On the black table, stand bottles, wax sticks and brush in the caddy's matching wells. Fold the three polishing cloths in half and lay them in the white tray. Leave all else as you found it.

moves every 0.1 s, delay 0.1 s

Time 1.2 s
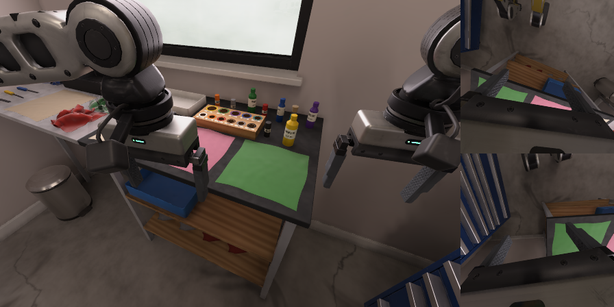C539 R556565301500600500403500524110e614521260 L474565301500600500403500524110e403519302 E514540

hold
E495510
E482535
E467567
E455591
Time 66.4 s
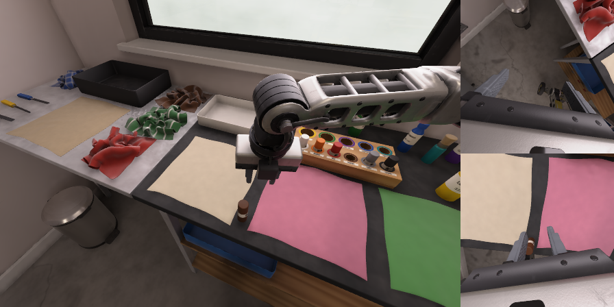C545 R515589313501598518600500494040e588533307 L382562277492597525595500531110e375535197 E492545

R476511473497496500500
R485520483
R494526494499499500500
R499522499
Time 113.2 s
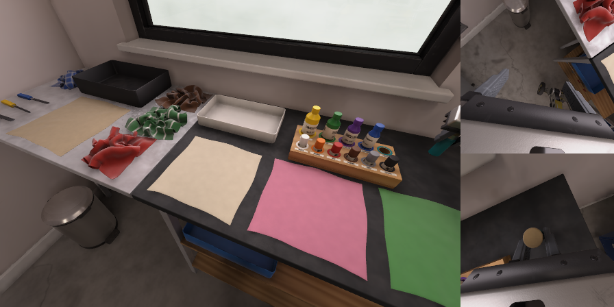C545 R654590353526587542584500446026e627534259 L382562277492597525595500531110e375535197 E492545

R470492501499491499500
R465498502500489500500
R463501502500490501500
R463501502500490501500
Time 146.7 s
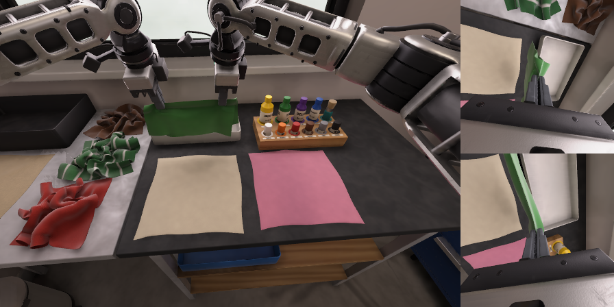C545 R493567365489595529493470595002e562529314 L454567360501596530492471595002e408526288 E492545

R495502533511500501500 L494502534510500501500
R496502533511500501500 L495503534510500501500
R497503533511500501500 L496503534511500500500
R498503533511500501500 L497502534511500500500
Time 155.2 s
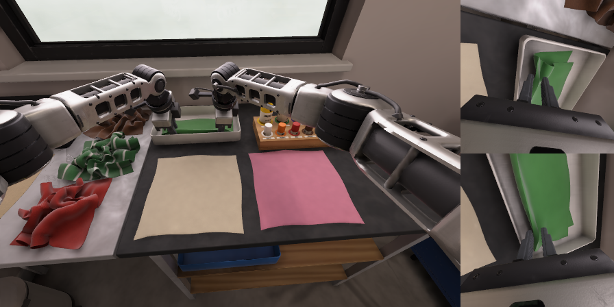C545 R491603381489594531493468594017e547545313 L451603378501595532493468595017e424544294 E492545

R500481498498500500500 L501481498498500500500
R500481495497500500500 L501482495497500500500
R501482494496500499500 L501482494496500500500
R500482494496500499500 L500482494496500500500
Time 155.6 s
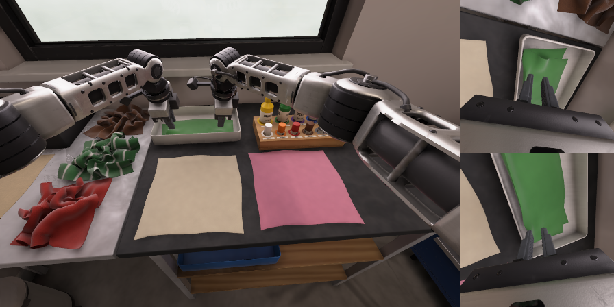C545 R491595380489595528493471595017e547541313 L451595377501596530493471595017e423541294 E492545

R500482494497500500500 L501482494497500500500
R500482494497500500500 L501482493497500500500
R501483494496500500500 L500483494496500500500
R500485495497500500500 L500485495497500499500
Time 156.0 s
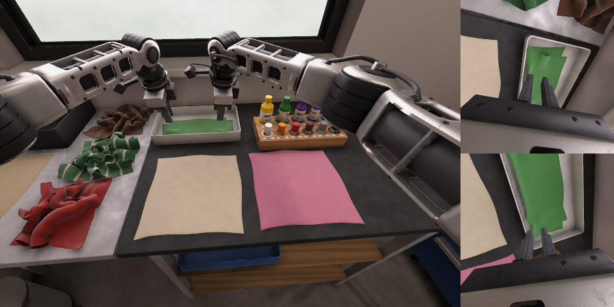C545 R491587378490597524493476597017e548537314 L451587374501597525493475597017e422537295 E492545

R500489496498500500500 L501489496498500499500
R500492497 L500492497498500500500
R500495498499500500500 L500495499
hold
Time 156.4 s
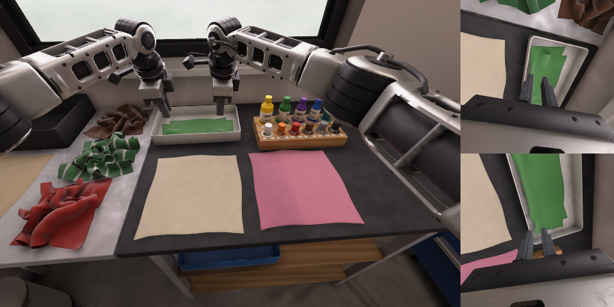C545 R491582376490597520493479597017e548535314 L451582373502598521493479598017e423534295 E492545

hold
hold
R503500498499500500533 L500501500500502501495e499496500
R506500495 L500501501501504502500
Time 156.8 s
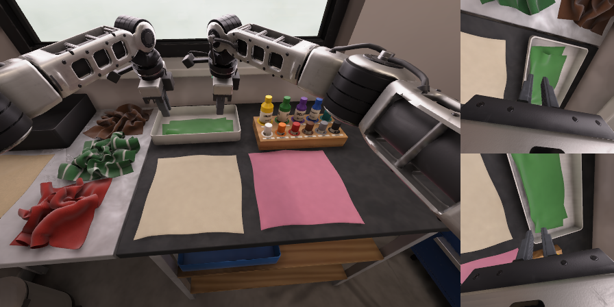C545 R491581376490598520493480598017e547534314 L451582373502598521493480598014e423534295 E492545

R510500491498500500500 L499500502501507504496
R514499487497500499500 L499500503501510506500
R518499484497500499500 L499500504501512508497
R521499482496500500500 L499501505501514508500
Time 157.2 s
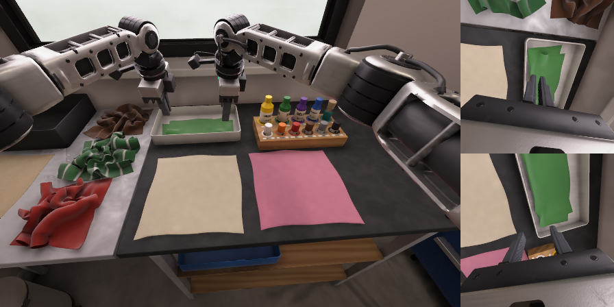C545 R496581371491598517493483598050e554535314 L451582374497598522507478597000e424532295 E492545

R522498481495500500500 L499501505501515509500
R522498480495500500500 L499501505502515509500
R521499480496500500500 L499501505502515509500
R521499481496500499500 L499501505501515509500
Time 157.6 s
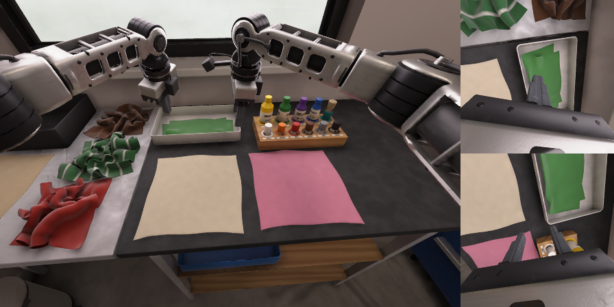C545 R506580363490599511493489599050e566536313 L450582376489596525531479593000e427532296 E492545

R522499482496500499500 L499500506501515508500
R523499482495500500500 L499501506502515508500
R523500483495500500500 L499501506502515509500
R523501483496500499500 L499501506501515509500
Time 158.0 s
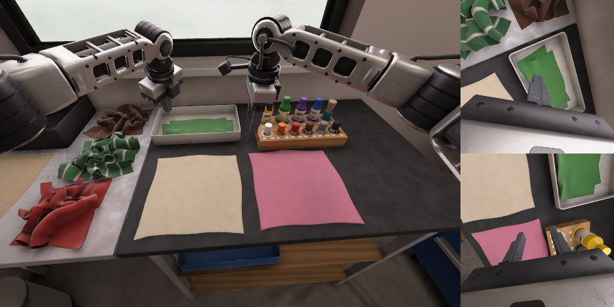C545 R515580355491599505493495600050e577537311 L450583378484594530554483582000e428532296 E492545

R523501484496500499500 L499502506501514509500
R524501485496500500500 L500503507502514509500
R525502486 L501503507502515509500
R525503487 L500503507501515509500
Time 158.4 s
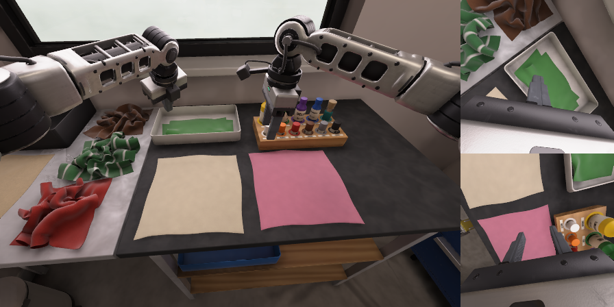C545 R526580348492600500493500600050e587537307 L450583381478590536572490568000e430532296 E492545

R525504488 L500503507501515508500
R525504489 L500504508502515508500
R526504490 L500506510505515507500e494500499
R526505491e519505485 L501508512507515505500
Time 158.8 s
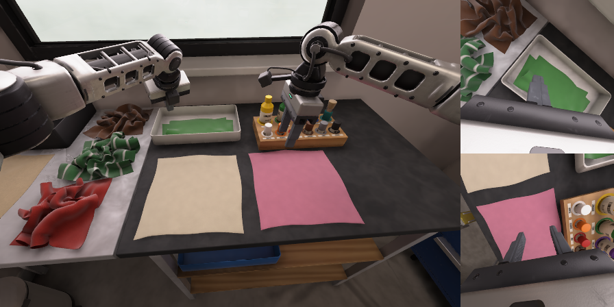C545 R537582343491600500493500600050e597539301 L450585384476587544587499550000e430533297 E492545

R526505491e519504484 L502509514508515503500
R526506491 L502512516508515503500
R526505492 L503513517509514503500
R526505491 L503515517509514503500
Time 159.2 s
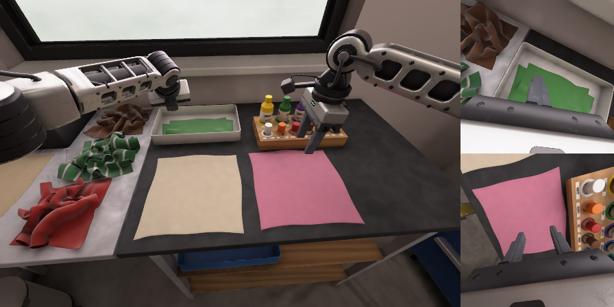C545 R548584339491600500493500600050e606539294 L451590391483579559596500529000e427536296 E492545

R526505492 L503515518509515502500
R526506492 L503515517509515502500
R527506491 L503513516509515503500
R526505491 L503512514509514503500
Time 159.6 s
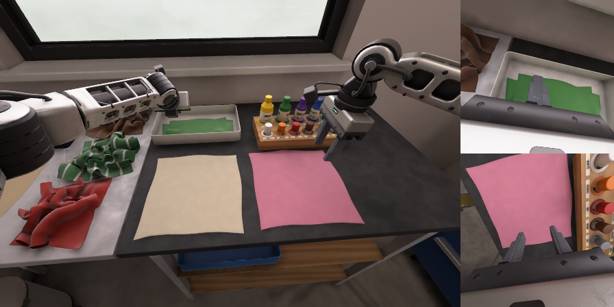C545 R560587336492600500492500600050e613539286 L452596398494570571600501507000e426542295 E492545

R523504492 L502516511506510502500
R520504493 L501520509504506501500
R514503495 L502518506
R509502498 L501513502
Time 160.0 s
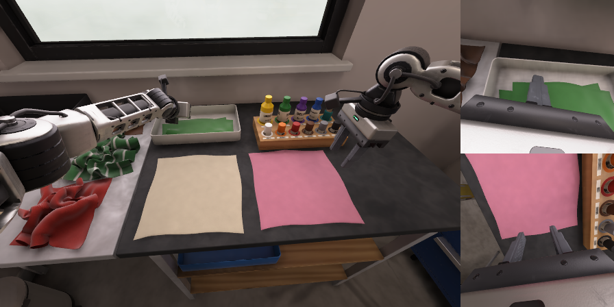C545 R569589332492600499492500600050e619538277 L453603403502564577600504494000e429548295 E492545

L500507500
R501500500 L499503500
L500502500
L500503500
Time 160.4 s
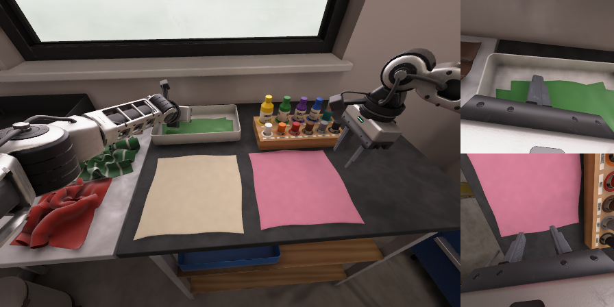C545 R571589332492600499492500600050e620538276 L453606403502564577600504494000e432550295 E492545

L500504500
L501505500
L500504500
L500504500
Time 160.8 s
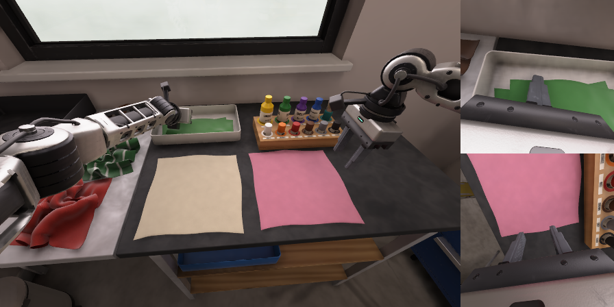C545 R571589332492600499493500600050e620538276 L453608403502564577600504494000e433551295 E492545

hold
L500503499
hold
hold
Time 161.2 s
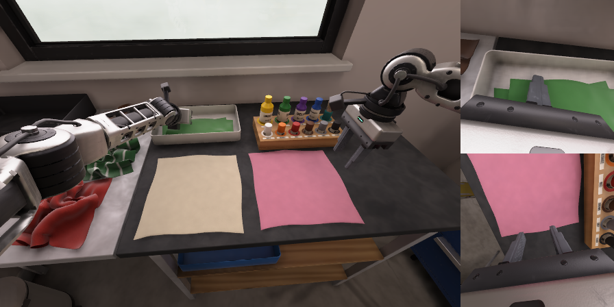C545 R571589332492600499493500600050e620538276 L453608403502563577600504494000e433552295 E492545

hold
L500502500
L498502499
L497502498
L496502498
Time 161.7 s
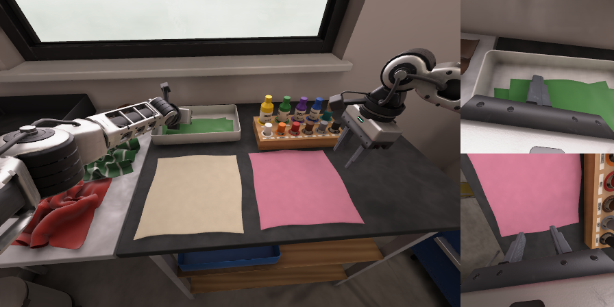C545 R571589332492600499493500600050e620538276 L453608403502563577600504494000e433552295 E492545

R500500500 L496502498
L495502498
L495502498
L495502498
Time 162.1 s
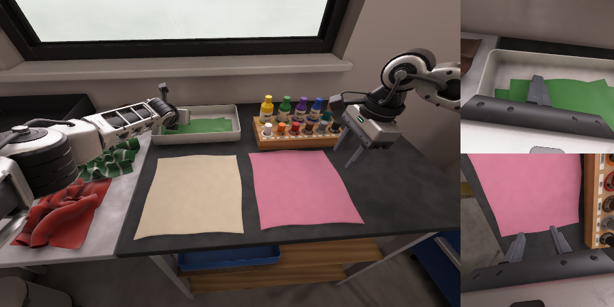C545 R571589332492600499493500600050e620538276 L451608403502563577600504494000e430552294 E492545

L496502498
L497502499
hold
hold
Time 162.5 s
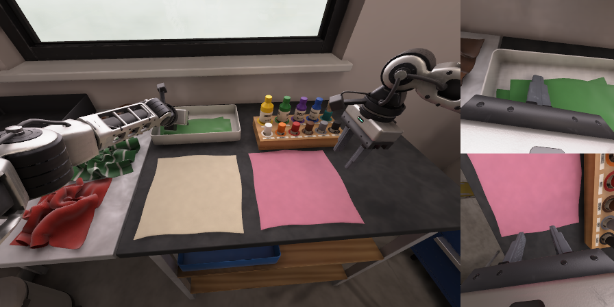C545 R571589332492600499493500600050e620538276 L450608402502563577600504494000e429551294 E492545

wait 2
R500499500e500502501 L499501499e498499501
Re500506501 Le495500501
Re499510502 Le494504501
Re499512502 L499501500e493507501
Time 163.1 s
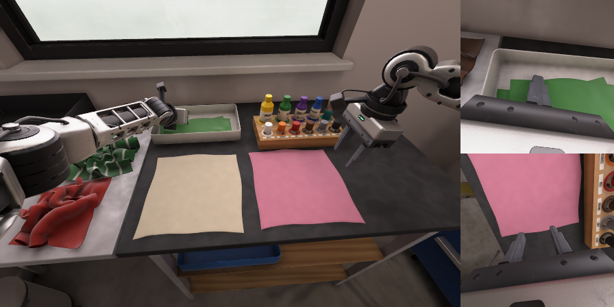C545 R571587332491600500493500600050e620538276 L450607402502563577600504494000e428550294 E492545

Re499514503 Le493508500
Re499514503 Le493508500
Re498514503 Le494508500
Re498514503 Le494509500
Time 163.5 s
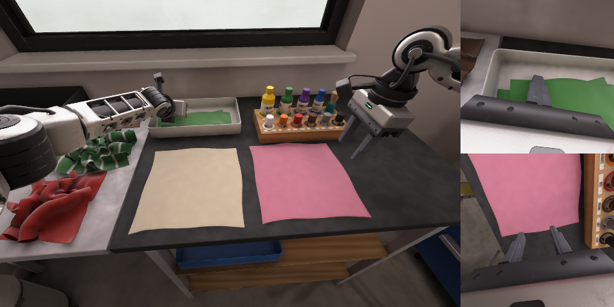C545 R571580332492600499493500600050e620536277 L450599402502563577600504494000e425546294 E492545

Re498513503 Le495508500
R500501501e498511503 L499502500e497506500
Re499508502 Le498505500
R500501500
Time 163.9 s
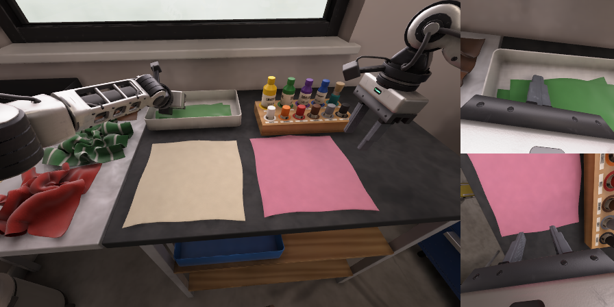C545 R571573332492600500493500600050e619535278 L450592402502564577600504494000e423542294 E492545

hold
hold
hold
hold
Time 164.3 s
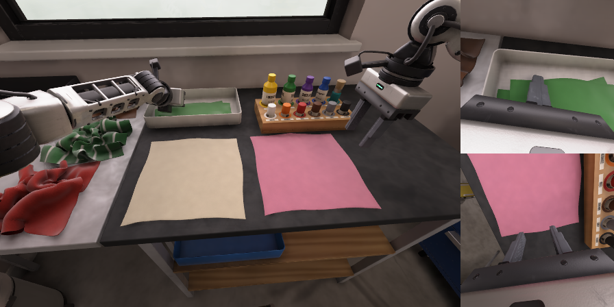C545 R571571332492600499493500600050e619534278 L450590402502564577600504494000e422541294 E492545

R496500502500501500495
R491499505500504501500
R483498510501508503495
R476497514502511504500
R470496518502513504495
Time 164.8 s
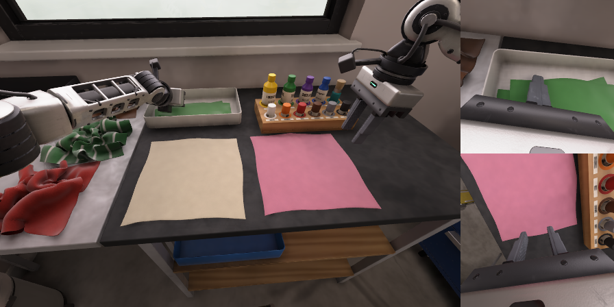C545 R567571334489599501499499600040e617534281 L450590402502564577600504494000e422541294 E492545

R466495520502515505500
R464495520503516506495
R465494521503516506500
R465494521503516505495
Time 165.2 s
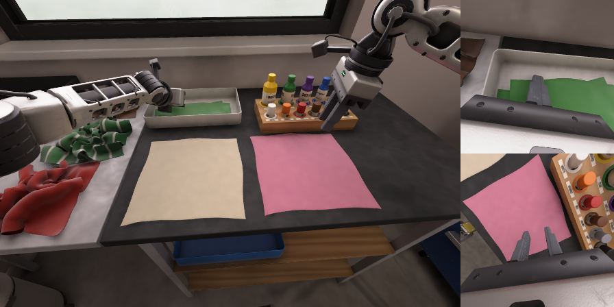C545 R553569342483598507521497598030e611535289 L450590402502564577600504494000e422541294 E492545

R465495521503516505500
R465496521503516505495
R465495521502517506500
R466495520503517506495
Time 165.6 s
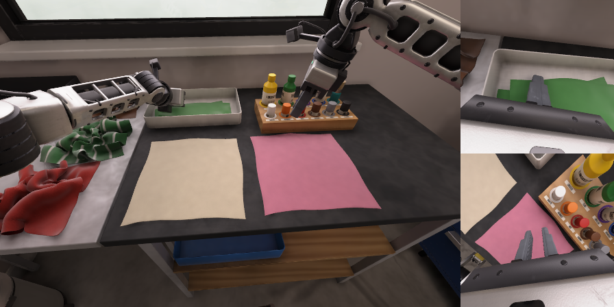C545 R538566351478596515544496590020e602535298 L450590402502564577600504494000e422541294 E492545

R468495519503516505500
R472496519503516505495
R474497519503516506500
R475499519503515506497
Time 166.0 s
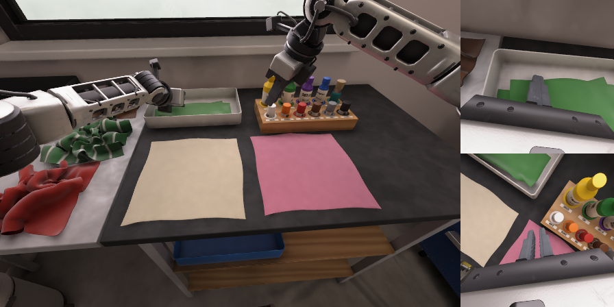C545 R524564359475594524565497576010e592534305 L450590402502564577600504494000e422541294 E492545

R474500522504514505500
R471501528506512505497
R468503533508510505500
R469506537508509505500
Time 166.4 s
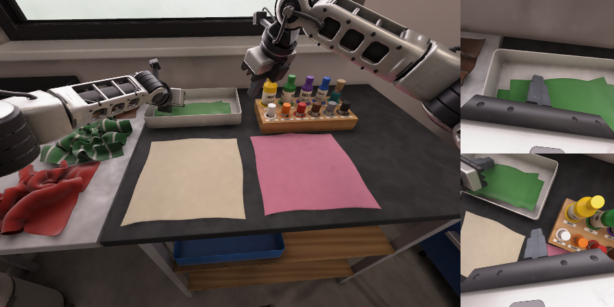C545 R512564369474590535580499560000e582535309 L450590402502564577600504494000e422541294 E492545

R471508539508509505500
R473510540509510505500
R474511540510510505500
R477512538511510505500
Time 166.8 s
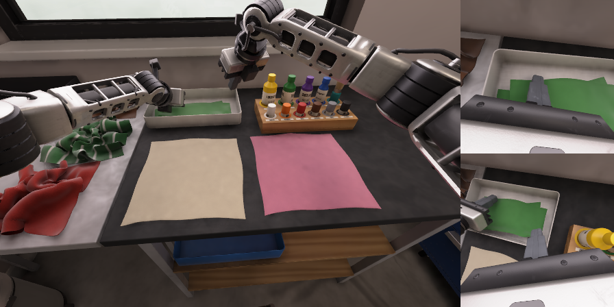C545 R499567386474583549588499548000e567536313 L450590402502564577600504494000e422541294 E492545

R481514534511510504500
R485523531508507503500
R489532529506503501500
R494534525505501500500
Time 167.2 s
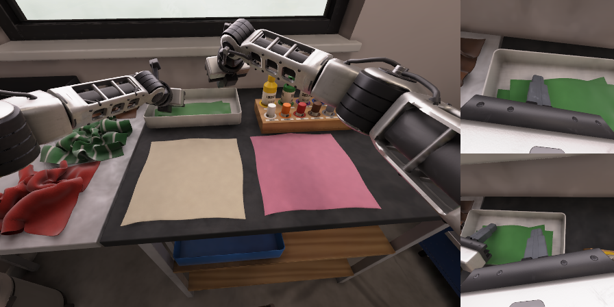C545 R490573401476574563593499536000e553540314 L450590402502564577600504494000e422541294 E492545

R496531520504501500500
R498522514503501500500
R499514508
R501507504
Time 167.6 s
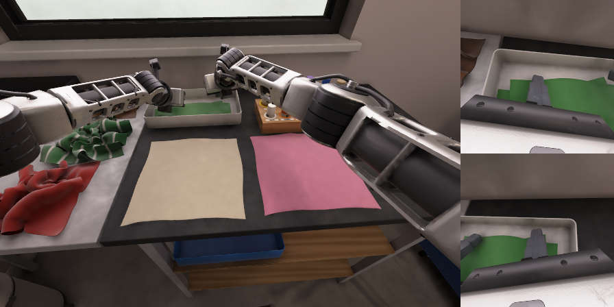C545 R488586409477570567594498534000e540544312 L450590402502564577600504494000e422541294 E492545

R500503502501500500500
hold
hold
R500501500
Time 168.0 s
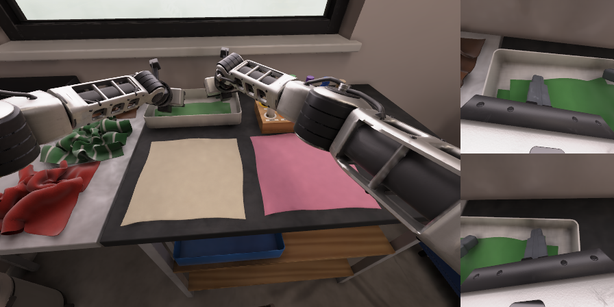C545 R488588410477570568594498534000e538544311 L450590402502564577600504494000e422541294 E492545

R500502500
R501503500
R501504500
R501505500
R501505500500501500500
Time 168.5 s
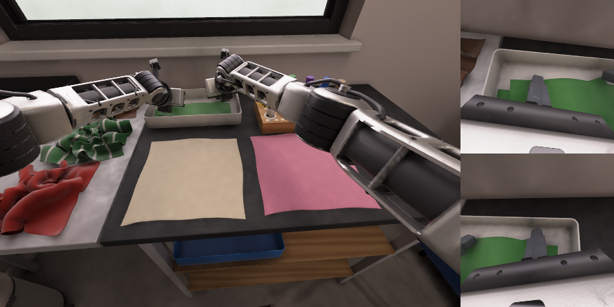C545 R488589410477570568594497534000e538545311 L450590402502564577600504494000e422541294 E492545

R501505501
R500504500
R500503500499500501500
R501502500
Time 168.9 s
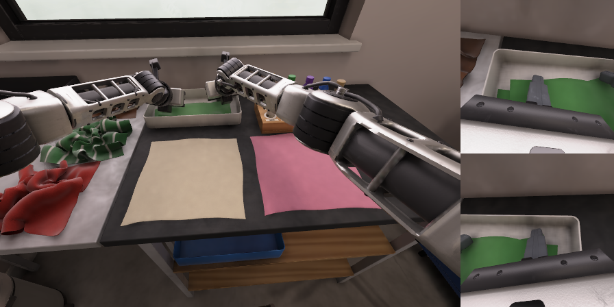C545 R488591410478569568594497533000e538546311 L450590402502563577600504494000e422541294 E492545

hold
hold
R501502500500501500500
hold
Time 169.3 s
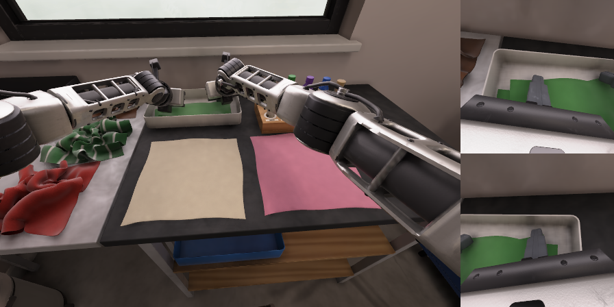C545 R488591410477570568594499533000e538546311 L450590402502563577600504494000e422541294 E492545

R503502500500501500500
R504502499500502500500
R505502499
R505502498499502499500
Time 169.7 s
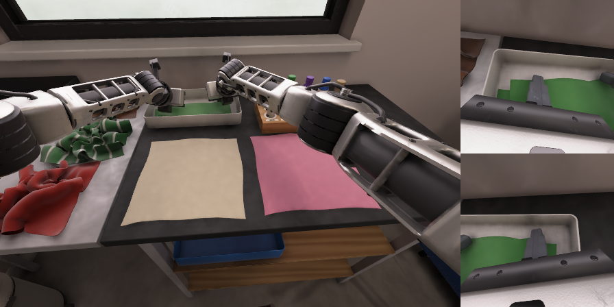C545 R489591410478569569595499531000e540546312 L450590402502563577600504494000e422541294 E492545

R506502498499503499500
R506502499500503500500
R505502499500502500500
R505502499
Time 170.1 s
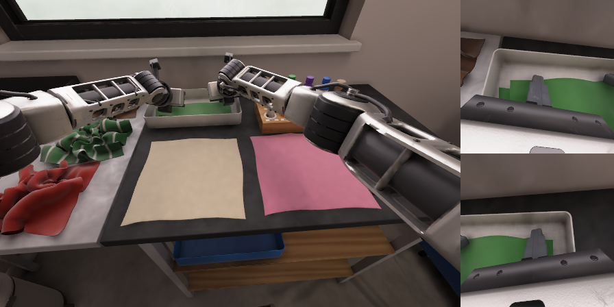C545 R491591409481569570596498528000e543547312 L450590402502563577600504494000e422541294 E492545

R503502499499501500500
hold
R501502500500501500500
hold
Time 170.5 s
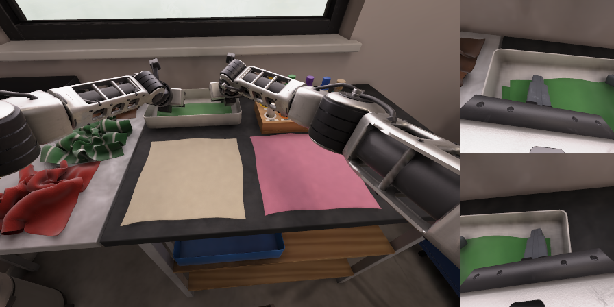C545 R492591409482569570596499527000e545547312 L450590402502564577600504494000e422541294 E492545

hold
R501502500
R502502500
R503502500499501499500
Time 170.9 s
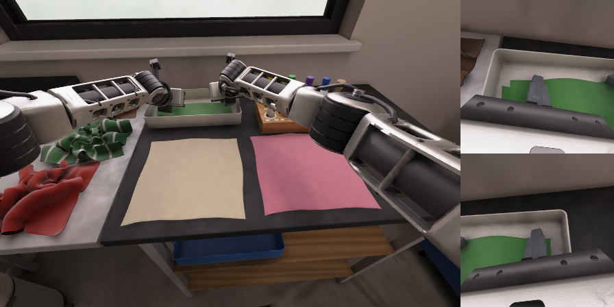C545 R492591409482569570597499526000e545547312 L450590402502564577600504494000e422541294 E492545

R504502500499502499500
R504502500500502500500
R505502500500502500500
R504502501
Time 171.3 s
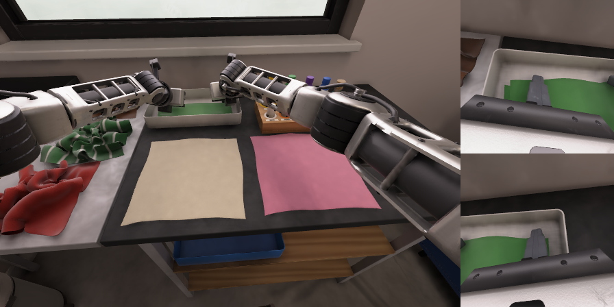C545 R494591408484569570597498524000e546547313 L450590402502564577600504494000e422541294 E492545

hold
R501502500
hold
hold
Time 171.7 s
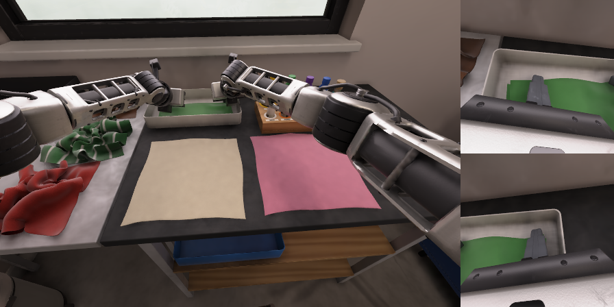C545 R495591408484569570597498523000e547547313 L450590402502564577600504494000e422541294 E492545

R501499501499501500500 L500499500
R501495500 L500495500499500500500
R500487500500502501500 L499488500
R499479498500502502500 L500480499499500500500
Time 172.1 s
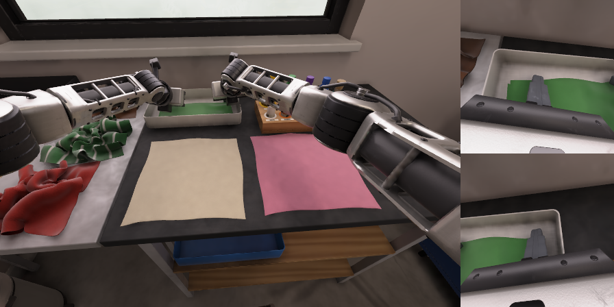C545 R495590408485570570597498522000e547547312 L450590402502564577600504494000e422540294 E492545

R498476493498500501500 L500477495497498500500
R498476487497498500500 L499476491495496499500
R497475484497497499500 L499475489494494498500
R497476484497497499500 L499475489493493498500
